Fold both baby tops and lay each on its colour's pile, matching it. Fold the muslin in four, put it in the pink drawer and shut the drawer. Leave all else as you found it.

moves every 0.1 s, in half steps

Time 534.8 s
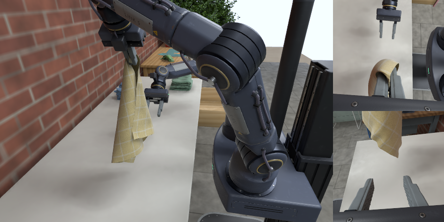C527 R481613459483551415402500520050e557582550 L473542413511585552598500480002e527523343

R504514511485500505500
R505514513484500503500
R504514511484500503500
R504514511486500503500
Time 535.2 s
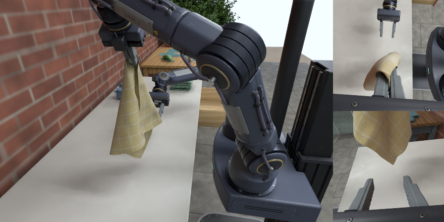C527 R481616461482541411402500520050e560593552 L473542413511585552598500480002e527523343

R504512509488500502500
R502510508488500502500
R501508504492500502500
R503506504494500501500
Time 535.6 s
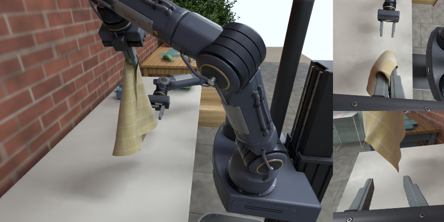C527 R481619464481532407402500520050e563600552 L473542413511585552598500480002e527523343

hold
R502500500
hold
hold
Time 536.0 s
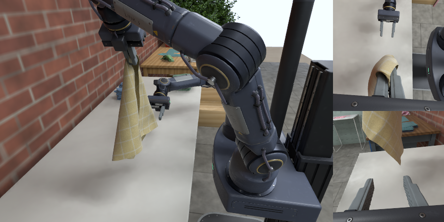C527 R481619464481531407402500520050e563602552 L473542413511585552598500480002e527523343

hold
hold
hold
hold
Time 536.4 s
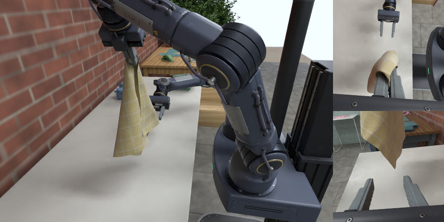C527 R481619464481531407402500520050e563602552 L473542413511585552598500480002e527523343

hold
hold
hold
hold
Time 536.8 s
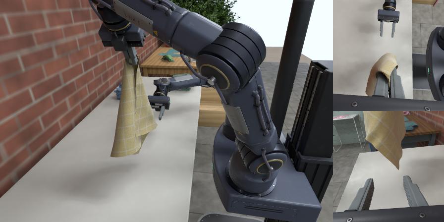C527 R481619464481531407402500520050e563602552 L473542413511585552598500480002e527523343

hold
hold
hold
hold
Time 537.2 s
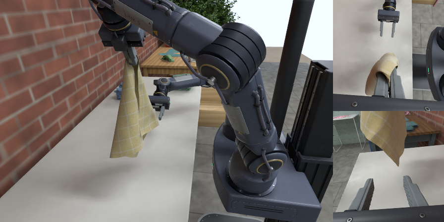C527 R481619464481531407402500520050e563602552 L473542413511585552598500480002e527523343

hold
hold
hold
hold
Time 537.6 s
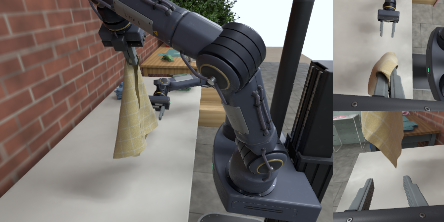C527 R481619464481531407402500520050e563602552 L473542413511585552598500480002e527523343

hold
hold
hold
hold
